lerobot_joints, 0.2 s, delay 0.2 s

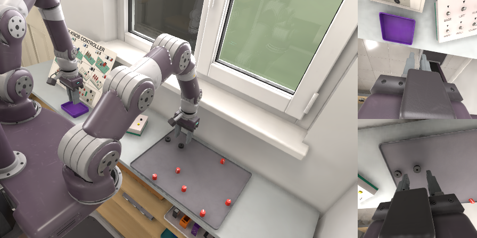R joints -4 50 13 85 1 32 -1, 515 -156 809, 0 0 -100, 8 -100 0, 47. L joints 24 14 31 122 0 13 -24, 312 300 861, 0 0 -100, 0 -100 0, 18. Torso joints 676. Base. Camera -137 -519 1507, 66 41 -63, 60 -79 13
{"right_j1.pos": -3.9, "right_j2.pos": 50.0, "right_j3.pos": 12.7, "right_j4.pos": 84.7, "right_j5.pos": 0.5, "right_j6.pos": 32.2, "right_j7.pos": -0.9, "right_grip.pos": 50, "left_j1.pos": 23.9, "left_j2.pos": 14.3, "left_j3.pos": 30.7, "left_j4.pos": 121.6, "left_j5.pos": 0.3, "left_j6.pos": 13.1, "left_j7.pos": -24.0, "left_grip.pos": 19, "t1.pos": 675.9, "forward.pos": 0.0, "left.pos": 0.0, "turn_left.pos": 0.0}

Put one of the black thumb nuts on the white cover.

{"right_j1.pos": -4.1, "right_j2.pos": 55.2, "right_j3.pos": 13.5, "right_j4.pos": 81.3, "right_j5.pos": -0.1, "right_j6.pos": 30.1, "right_j7.pos": -0.3, "right_grip.pos": 38, "left_j1.pos": 23.9, "left_j2.pos": 14.3, "left_j3.pos": 30.7, "left_j4.pos": 121.6, "left_j5.pos": 0.3, "left_j6.pos": 13.1, "left_j7.pos": -24.0, "left_grip.pos": 19, "t1.pos": 675.8, "forward.pos": 0.0, "left.pos": 0.1, "turn_left.pos": 0.0}
